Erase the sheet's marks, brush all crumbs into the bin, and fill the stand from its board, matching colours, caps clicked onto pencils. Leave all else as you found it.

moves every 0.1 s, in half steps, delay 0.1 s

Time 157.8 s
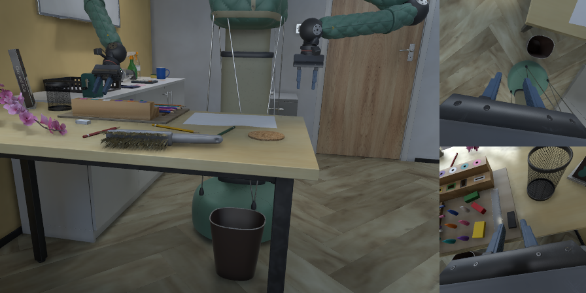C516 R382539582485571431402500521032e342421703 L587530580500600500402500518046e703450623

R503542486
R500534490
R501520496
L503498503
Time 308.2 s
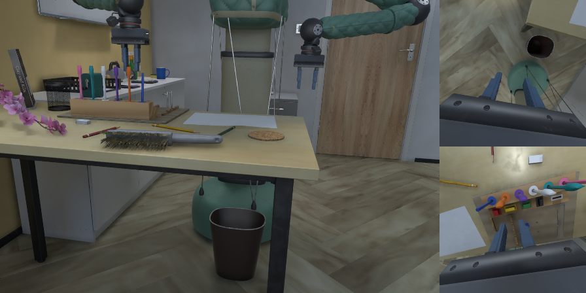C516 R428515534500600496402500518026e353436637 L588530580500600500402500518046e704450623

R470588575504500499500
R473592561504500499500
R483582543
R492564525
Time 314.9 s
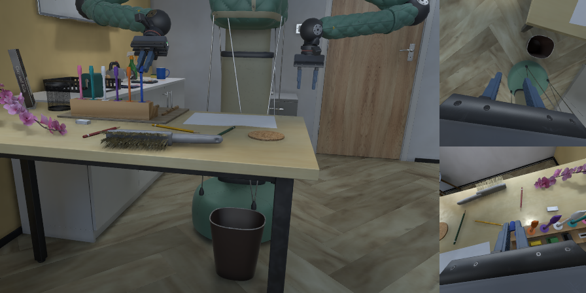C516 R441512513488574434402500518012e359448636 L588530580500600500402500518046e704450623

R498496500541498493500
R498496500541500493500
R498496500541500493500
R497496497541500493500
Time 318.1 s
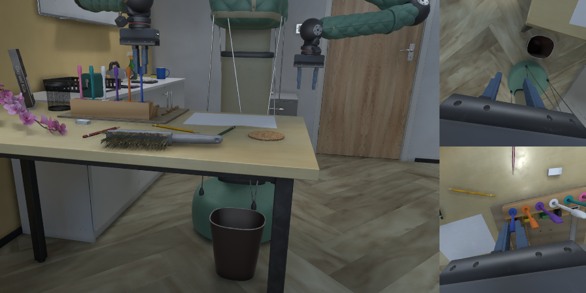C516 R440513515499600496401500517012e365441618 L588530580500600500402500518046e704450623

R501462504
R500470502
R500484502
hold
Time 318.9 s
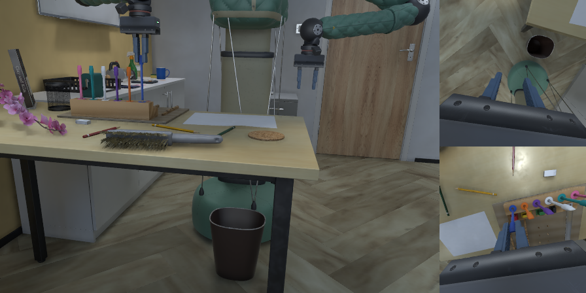C516 R441507515500600496401500517012e364440618 L588530580500600500402500518046e704450623

R500540502
R500534502500502500511
R500520502
hold
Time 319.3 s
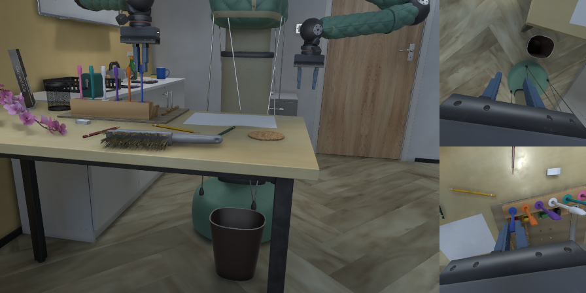C516 R441514515500600496402500518012e366443618 L588530580500600500402500518046e704450623

hold
hold
hold
R502490527498498500500
R500484551498492501515
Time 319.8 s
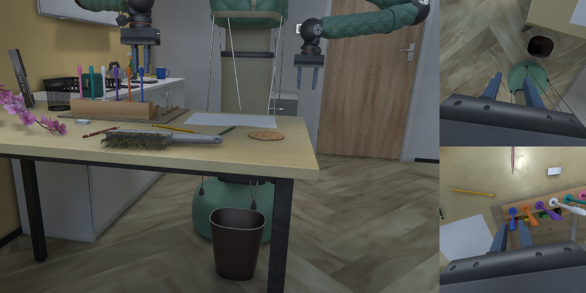C516 R441514515500600496402500518023e365443619 L588530580500600500402500518046e704450623

R473488570493468504500e459474550
R443498575488440507500e444458571
R419508573485420511500e438452586
R409514569484412515500e441450591
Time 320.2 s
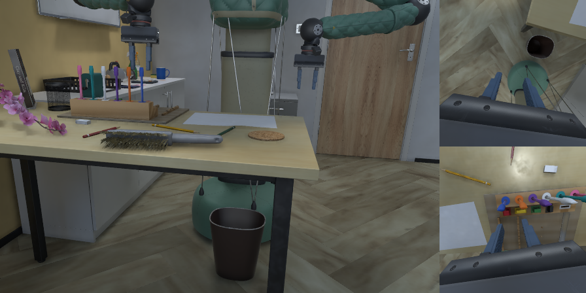C516 R434513529498599489401496489038e354435634 L588530580500600500402500518046e704450623

R411514561483412519500e448448586
R411514561484412523500
R415518562483410527500
R421520563485410529500
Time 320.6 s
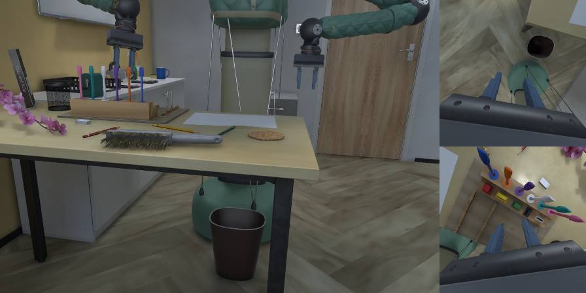C516 R418516540495597477422482440038e346426648 L588530580500600500402500518046e704450623

R432522562486410532500
R439524557485412536500
R447530557486414540500
R458530556488418542500
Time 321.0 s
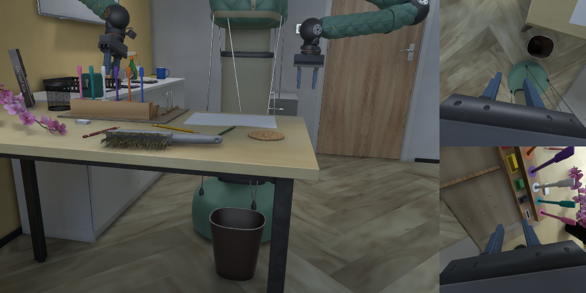C516 R401522554493592461487461409038e339415669 L588530580500600500402500518046e704450623

R466534556487416546500
R475536554486418548500
R483540554488420551500
R486540550489424553500e500500516
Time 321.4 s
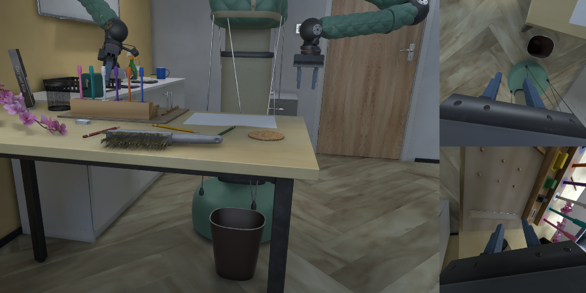C516 R395528563490586450544459420038e338412676 L587530580500600500402500518046e703450623

R490542551490424557500e500500510
R491540547490428559500
R492534543492440551500
R494528534492454541500
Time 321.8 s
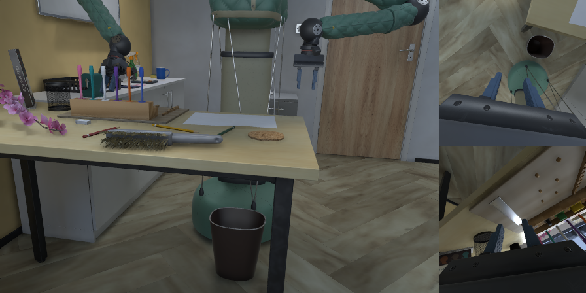C516 R392537573488578438590482460038e338412680 L587530580500600500402500518046e703450623

R495514519496474526500
hold
hold
hold
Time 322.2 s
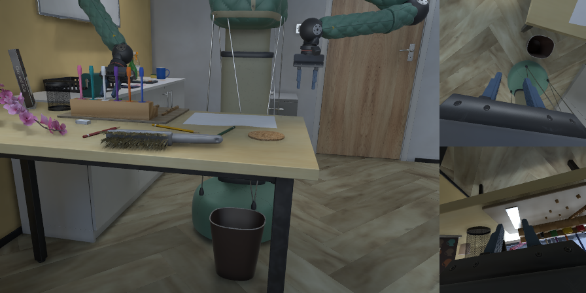C516 R391541578487573433598500481038e338413682 L587530580500600500402500518046e703450623

hold
R503496503
R504496501
hold
R502496500
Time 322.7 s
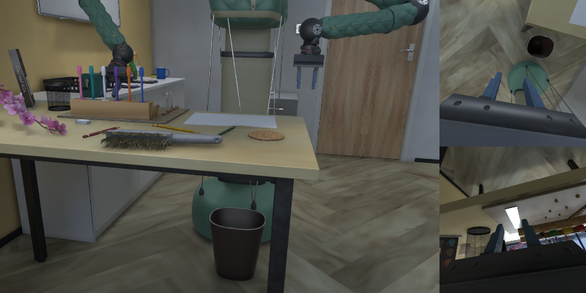C516 R392541578487573433598500481038e338413682 L587530580500600500402500518046e703450623

hold
hold
R504514501
R506530499
R506536499
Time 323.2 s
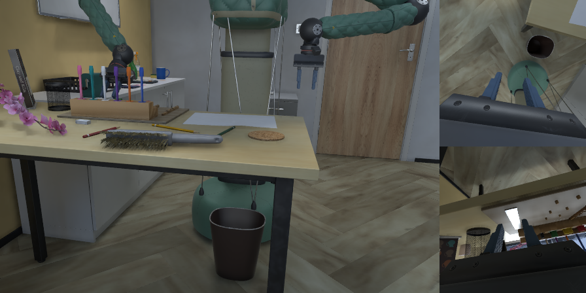C516 R392543578487573433598500481038e338414681 L588530580500600500402500518046e703450623

R504528501
R501516502
hold
hold
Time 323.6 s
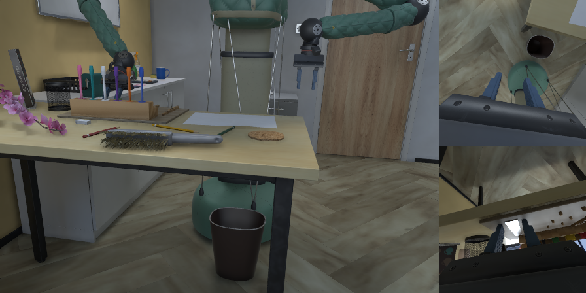C516 R392549577487573433598500481038e339418679 L587530580500600500402500518046e703450623

R501498502500500500462
hold
hold
hold
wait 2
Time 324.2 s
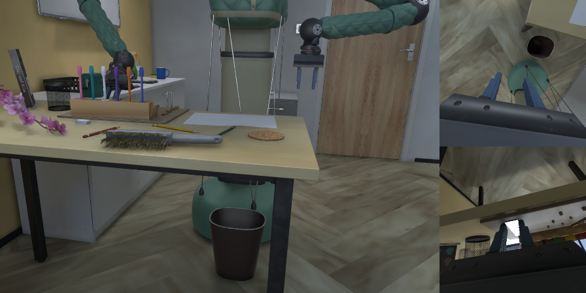C516 R392549578487573433598500481025e339418679 L587530580500600500402500518046e703450623

R502470499499502498500
R503442495496510491500
R504426484487532470500
R508432475477556449500
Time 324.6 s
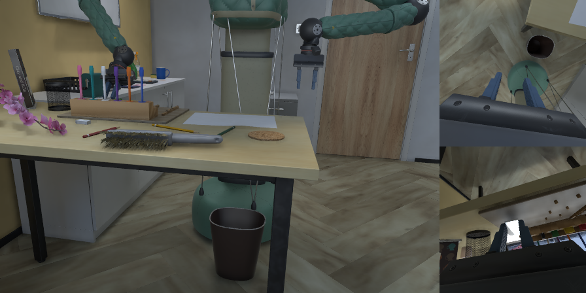C516 R393540576487572432595490471025e338414682 L587530580500600500402500518046e703450623

R509440469472566438500
R508448467469568433500
R506452465467566430500e502510499
R508452465468566427500e501508494
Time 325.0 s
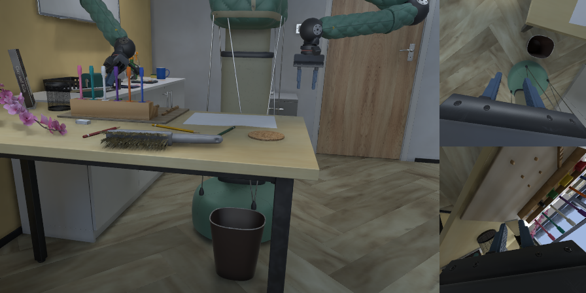C516 R394529569484564424557443441025e338415684 L588530580500600500402500518046e703450623

R508452467468562427500
R510452467467560424500
R510454467465558424500
R510454467465554424500
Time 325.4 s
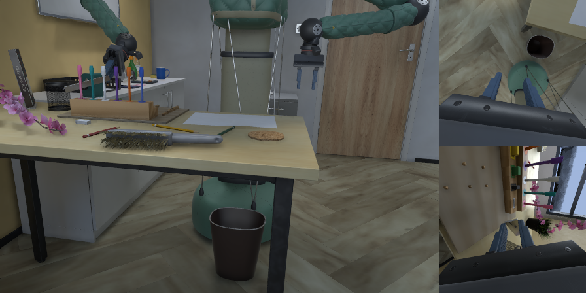C516 R395521563482555419500417444025e339416684 L587530580500600500402500518046e703450623

R508452467465552422500
R508450465464550417500
R510452467463548415500
R509454469462544417500e506520493
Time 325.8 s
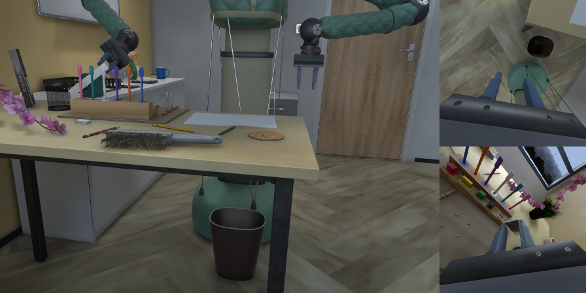C516 R397511555479544412432429480025e340420685 L587530580500600500402500518046e703450623

R510454467463542415500
R508458467464538417500
R508490477471528433500
R506516485478518454500
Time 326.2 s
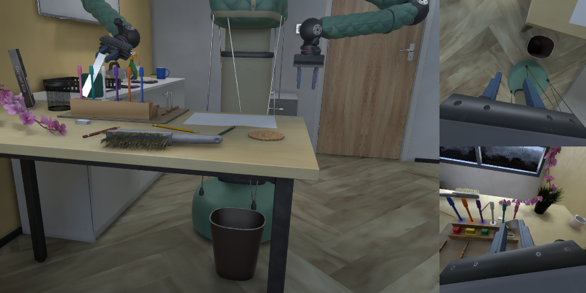C516 R398504549478535409405471512025e341423684 L588530580500600500402500518046e703450623

R503520495487510476500
hold
R501498502
hold
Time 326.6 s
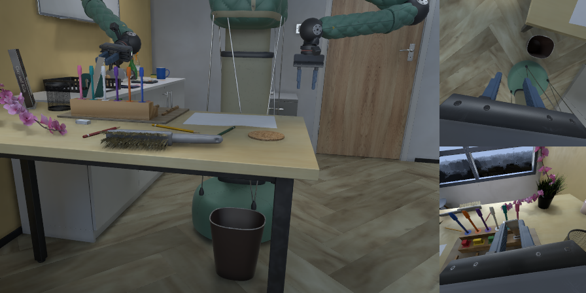C516 R399507547477531408403487520025e342429684 L587530580500600500402500518046e703450623

hold
R502504500500498498500
R504510501501498496500
R503510503
R501506502
